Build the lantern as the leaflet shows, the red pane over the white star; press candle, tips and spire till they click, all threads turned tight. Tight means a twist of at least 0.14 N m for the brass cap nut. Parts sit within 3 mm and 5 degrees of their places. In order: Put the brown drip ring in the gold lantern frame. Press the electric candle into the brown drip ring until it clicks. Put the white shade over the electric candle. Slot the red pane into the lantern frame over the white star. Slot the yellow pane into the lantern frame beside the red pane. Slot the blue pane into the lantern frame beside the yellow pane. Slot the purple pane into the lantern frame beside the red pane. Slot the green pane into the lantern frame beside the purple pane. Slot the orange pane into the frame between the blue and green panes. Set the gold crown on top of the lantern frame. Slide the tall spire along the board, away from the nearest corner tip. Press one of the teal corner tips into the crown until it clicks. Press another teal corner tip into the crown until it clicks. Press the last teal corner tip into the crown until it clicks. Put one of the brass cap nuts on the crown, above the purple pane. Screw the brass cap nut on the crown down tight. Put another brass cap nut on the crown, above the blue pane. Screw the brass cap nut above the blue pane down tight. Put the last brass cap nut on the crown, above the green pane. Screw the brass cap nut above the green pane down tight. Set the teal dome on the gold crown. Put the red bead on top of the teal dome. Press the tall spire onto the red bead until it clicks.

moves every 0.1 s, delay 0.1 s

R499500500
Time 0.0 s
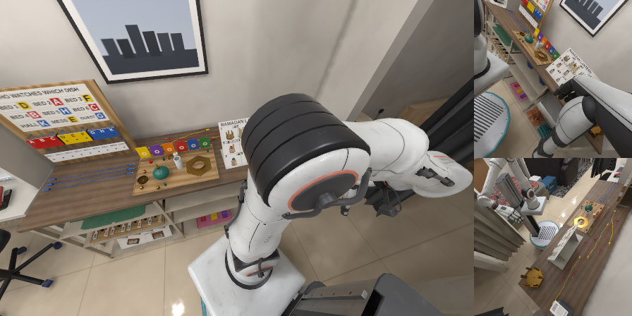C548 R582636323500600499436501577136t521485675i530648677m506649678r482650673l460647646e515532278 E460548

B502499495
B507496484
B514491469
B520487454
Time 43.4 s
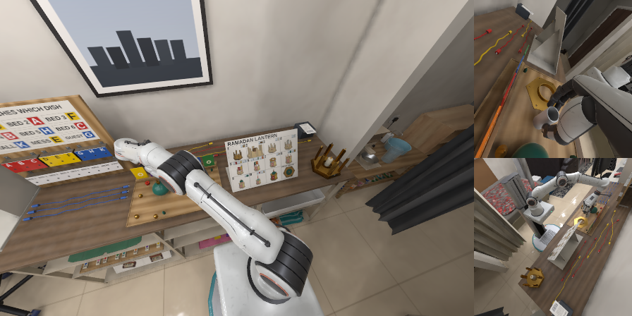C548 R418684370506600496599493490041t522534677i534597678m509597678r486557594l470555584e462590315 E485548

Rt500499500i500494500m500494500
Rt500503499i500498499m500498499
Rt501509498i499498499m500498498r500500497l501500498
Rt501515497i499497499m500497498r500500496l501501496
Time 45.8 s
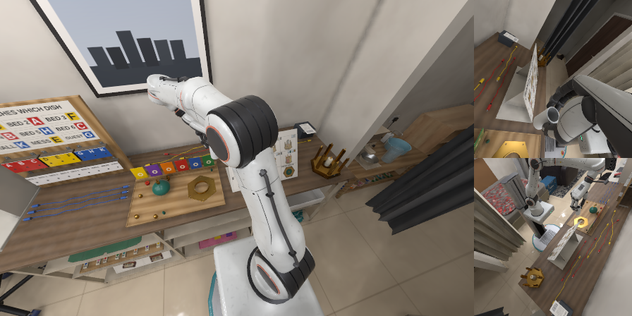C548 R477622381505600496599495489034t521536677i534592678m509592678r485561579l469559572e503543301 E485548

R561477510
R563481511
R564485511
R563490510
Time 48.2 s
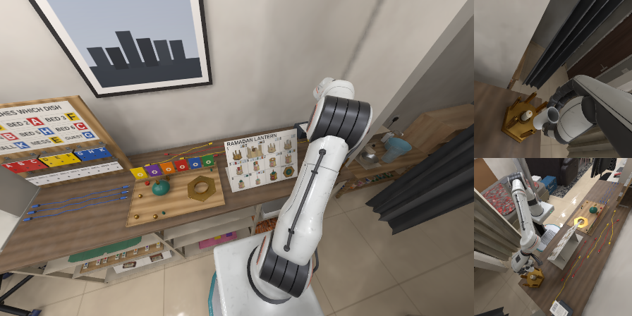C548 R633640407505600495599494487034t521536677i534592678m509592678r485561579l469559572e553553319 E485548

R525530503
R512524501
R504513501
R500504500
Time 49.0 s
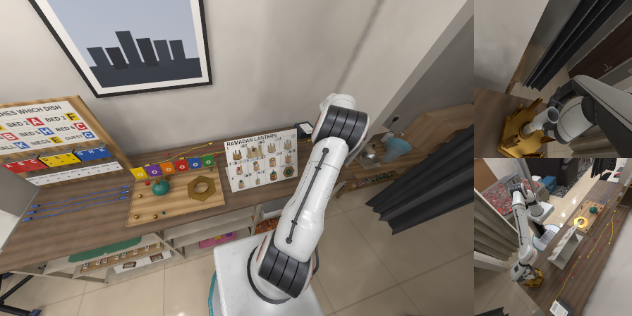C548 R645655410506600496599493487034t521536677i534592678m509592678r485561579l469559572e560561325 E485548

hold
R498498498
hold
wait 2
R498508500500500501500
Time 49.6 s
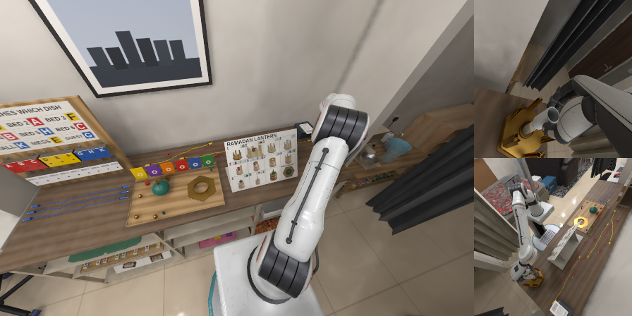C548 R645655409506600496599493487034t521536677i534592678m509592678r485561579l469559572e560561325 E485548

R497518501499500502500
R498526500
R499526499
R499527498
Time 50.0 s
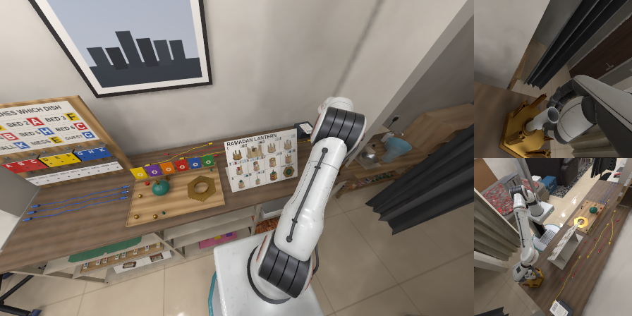C548 R644662410504600495599495487034t521536677i534592678m509592678r485561579l469559572e561564327 E485548

R499526499
R499520499
R499514499
R500510499
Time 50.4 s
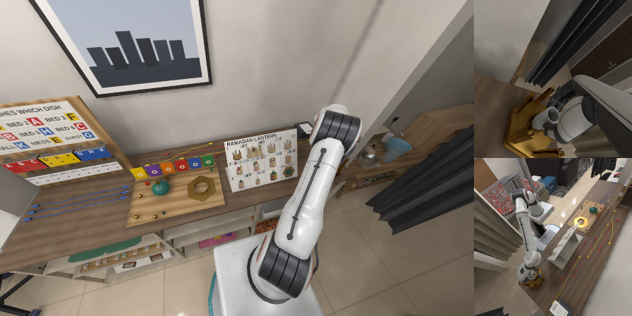C548 R644674410504600495599495487034t521536677i534592678m509592678r485561579l469559572e563568330 E485548

R500509499t500510498i500496499m500496499
R499505498t500503500i500499500m500499500
R499500498t500499500i500501500m500501500
Rt500499500
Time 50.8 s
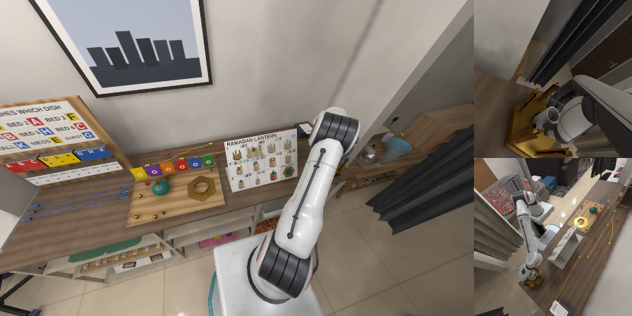C548 R645678410505600495599495487035t521536677i534592678m509592678r485561579l469559572e563569331 E485548

Rt500498500i500502500m500502500
R499499499t500498500i500503500m500502500
Rt500495500i500507500m500507500r500499502l500499502
Ri500507500m500507500
Rt500499500r500497508l501497507
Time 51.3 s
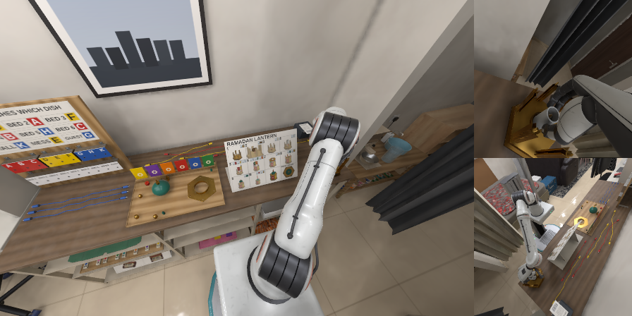C548 R644678410505600495599495487043t521532677i534597678m509597678r485561580l469559572e563569331 E485548

Rr500498505l501498505
Rr501496506l502497505
Rr501498505l501498504
R499497499
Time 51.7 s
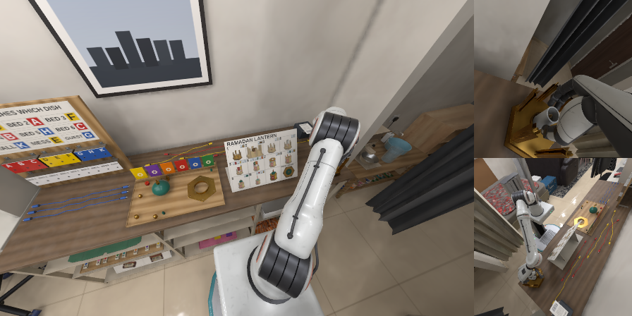C548 R644678410505600495599495487049t521531677i534602678m509601678r486557587l469556579e563569331 E485548

R499488499r500500503l500500502
R499478499r499501502l500501502
R500467499r499501502
R500462499l500501502
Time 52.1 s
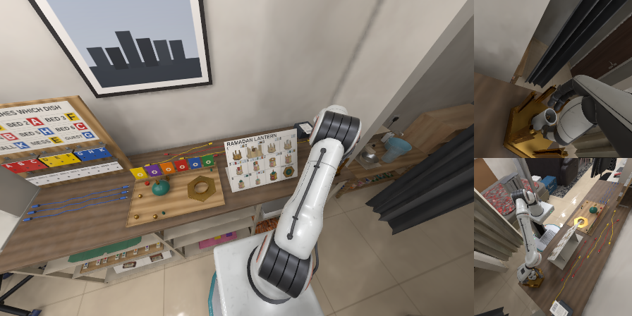C548 R644673410505600495599495487049t521531677i534602678m509602678r486556592l470555583e563567330 E485548

R500466499
R499476499r500500501
R499489499
R499495499l501500500
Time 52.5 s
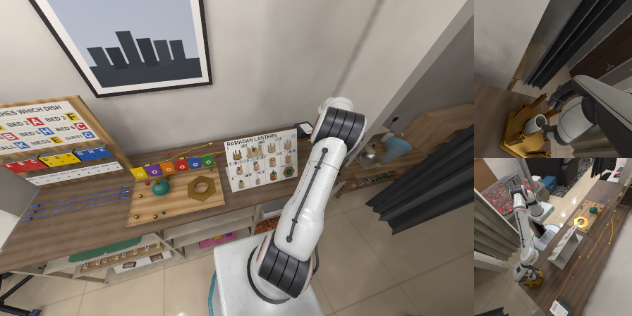C548 R645660410505600495599495487049t521531677i534602678m509602678r486557594l469555585e561563327 E485548

hold
hold
R487494498500497500500t500507500i500494500m500493500
R472488498500494500500t500513500i500488500m500488500
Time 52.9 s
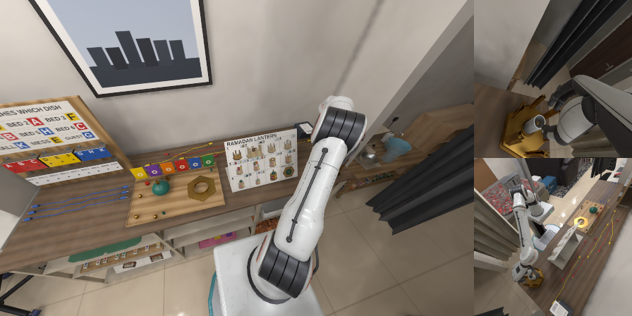C548 R644659410504600495599495487049t521531677i534602678m509601678r486557594l470555585e561563327 E485548

R456481497500490500500t500508500i500491500m500492500
R445477496500487501500t500505499i499497500m500497499r500500499l500500499
R440475496500486502500i500497500m500497500r500501500l501500500
R439475496499486502500i500498499m500498499r500501500l501500500
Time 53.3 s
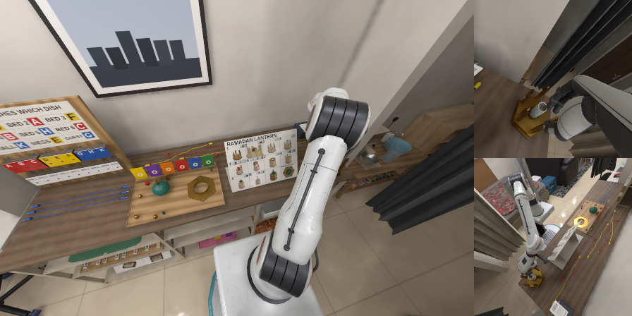C548 R624651409505600496600495504028t522542677i533592678m509591678r486557593l470555584e552552319 E485548

R441476496499486502500t500505499i500496499m500496499r500500498l500500498
R439475497499485502500t500502501i500498500m500499500r500499500l499500500
R439475497499486502500t500502500m500498500r500499500l500500499
R440476497499486502500t500499500m500500501r500500501l501500501
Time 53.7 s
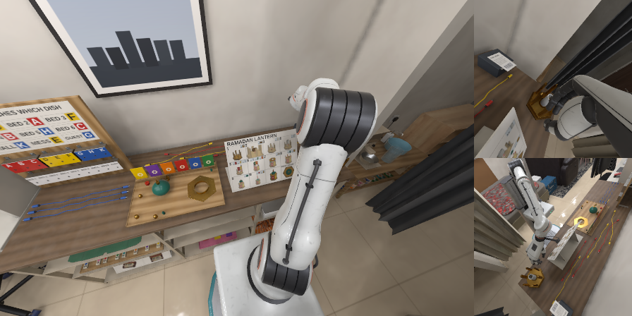C548 R598641409505600496597496526021t522545676i534588678m509588678r486557593l469555584e540541306 E485548

R438476496499485503500t500499500l501500501
R440476496499486503500m500501500
R441476497499486503500
R439476497498486503500
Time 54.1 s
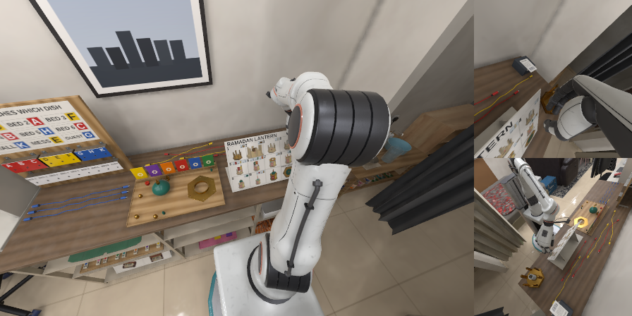C548 R571630408505600497589497546022t521544676i534588678m509588678r486557594l470555584e532536293 E485548

R440476497498486502500
R439476498499485502500
R437479497499485503500
R437482497499485503500
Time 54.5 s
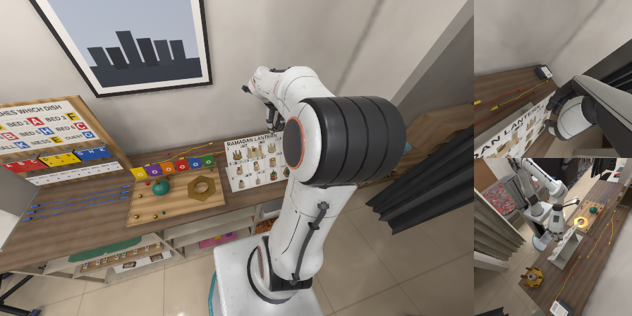C548 R545620407505600496577499564022t521544676i534588678m509588678r486557594l470555585e528534284 E485548

R438486498499485503500
R437489497499485503500
R436493497499485503500
R436496497499486503500
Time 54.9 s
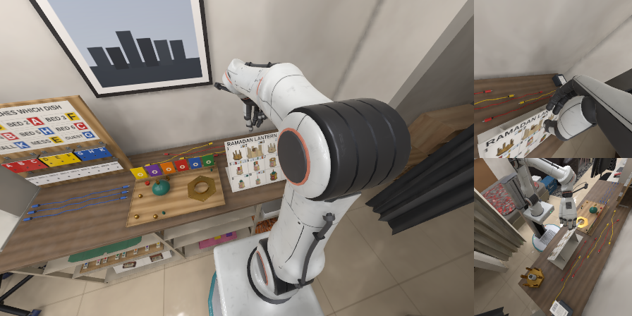C548 R517615406504600496560501580022t521544677i534588678m509588678r486557594l470555585e526533281 E485548

R436502498499486503500
R435508498499485503500
R436514497499484502500
R438519497499485503500
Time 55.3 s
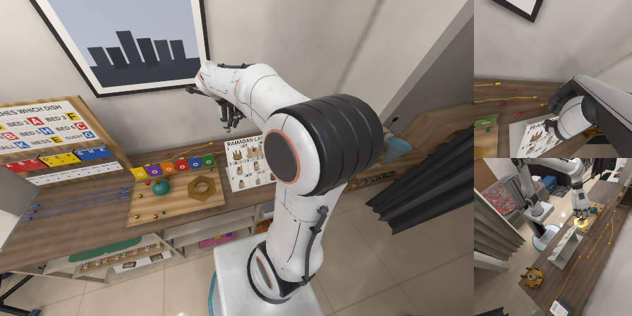C548 R489617405504600495542503591022t521544677i534588678m509588678r486557594l470555585e523534283 E485548

R441525498500485503500
R443530498500485503500
R446534497499485503500
R446535498500485503500
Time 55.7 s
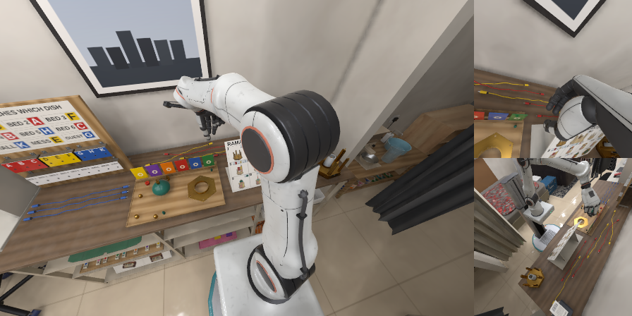C548 R464628404503600495520504598022t521544677i534588678m509588678r486557594l470555585e516536289 E485548

R446536498500486503500
R447535498500486503500
R447535498500486503500
R446536498500485503500
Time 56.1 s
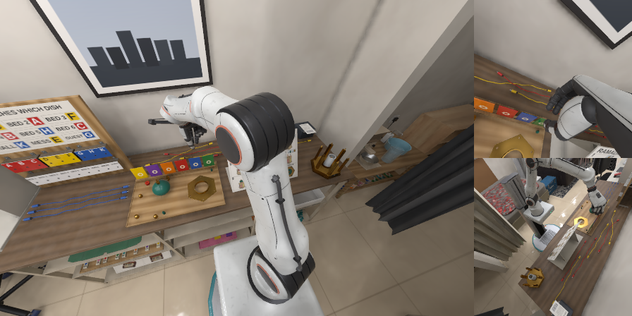C548 R440644403503600494498506600022t521544677i534588678m509588678r486557594l470555585e506540297 E485548

R448536498500486503500
R454533498500487503500
R469530498501491503500
R485526500
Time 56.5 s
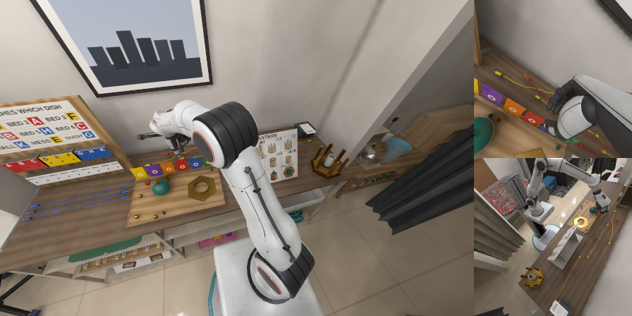C548 R418659402503600494478507597022t522544677i534588678m509588678r486557594l470555585e495549306 E485548

R496514500
R500504500500500502500
hold
hold
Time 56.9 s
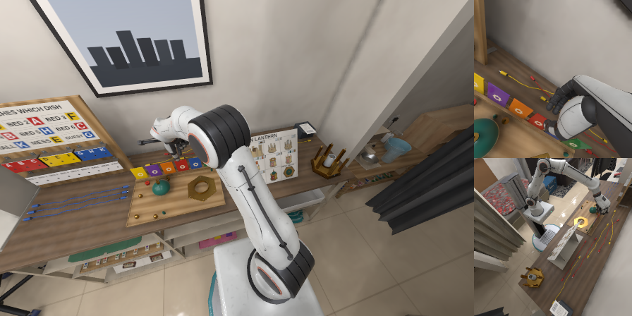C548 R416665402501600494476506597022t522544677i534588678m509588678r486557594l470555585e491552308 E485548

hold
hold
R502499500
R503499501
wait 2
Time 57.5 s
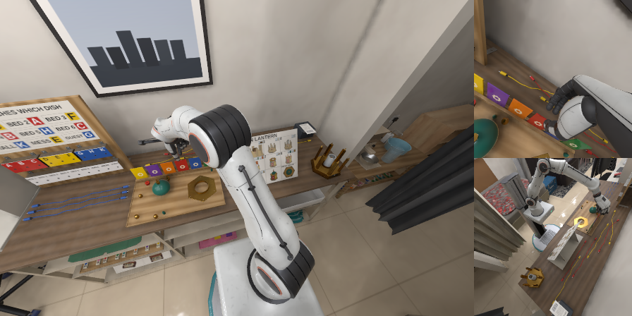C548 R416665403501600494476506597022t522544677i534588678m509588678r486557594l470555585e492552308 E485548

hold
R502511498
R503522497500499499500t500503500i500497500m500497500
R503527497t500505500i500495500m500495500
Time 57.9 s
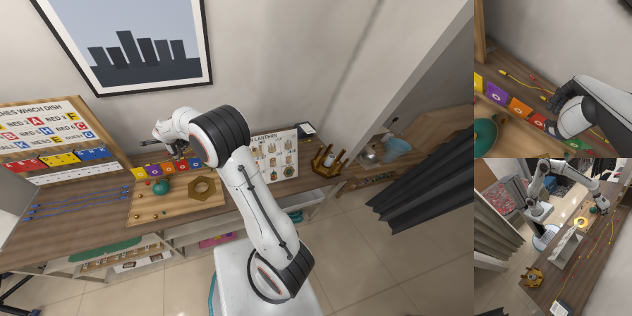C548 R417668403501600494476506597022t522544677i534588678m509588678r486557594l470555585e491552309 E485548

R502522498i500495500m500495500
R502512498t500504500i500495500m500495500
R501503499t500504500i500495500m500495500
Rt500504500i500494500m500495500
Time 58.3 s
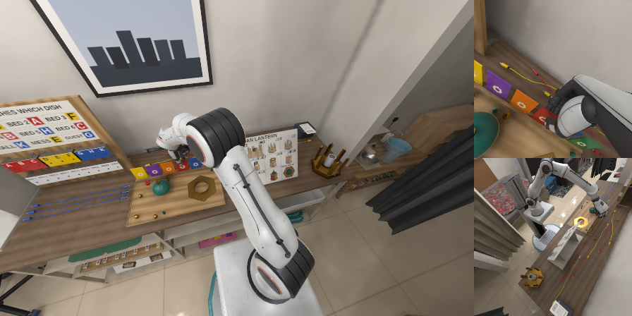C548 R417676402502600494475506597010t522550677i534581678m509582678r486557594l470555585e489555311 E485548

R501499499t500504500i500494500m500495500
Rt499504500i500495500m500495500
Rt499502500i500498500m500496500
Rt501508497i498495498m499497498r500500499l500500499
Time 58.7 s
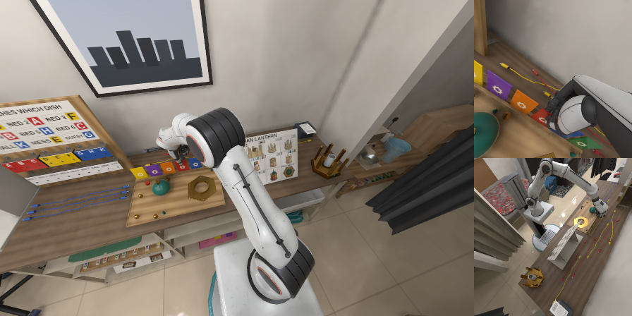C548 R417676402502600494475506597001t521553677i534575679m509576678r486557594l470555585e489555311 E485548

Rt502518493i497491496m499494495r500500496l500500496
R501497500t503525490i497488495m499490494l501501496
R501485501t503523491r500500496l501501496
R502472505i497488495r500500496l501501496
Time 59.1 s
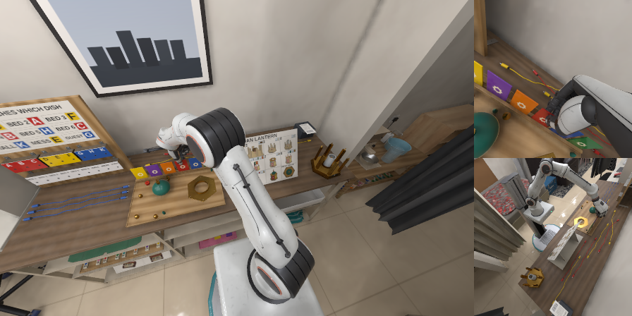C548 R417676402502600494476506597000t522556676i534575678m509575677r486557590l470556581e489555311 E485548

R505465520r500500496
R509464537501499500500r500501496l500501497
R512463549r500501496l500501497
R513463552
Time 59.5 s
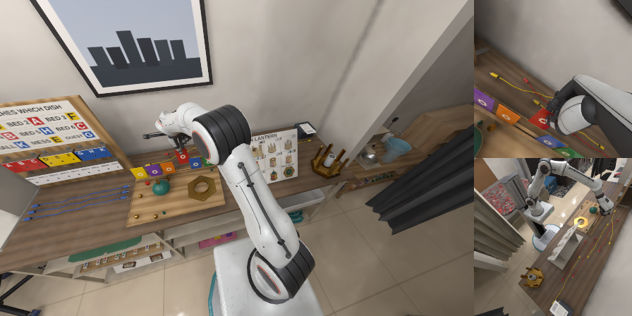C548 R420661414502600495475505597000t522556676i533574678m509575677r486557585l470557576e492554312 E485548

R513463552501500501500r499501497l500501497
R514463552
R519462549501499501500r500502498l500501498
R525461545502499501500
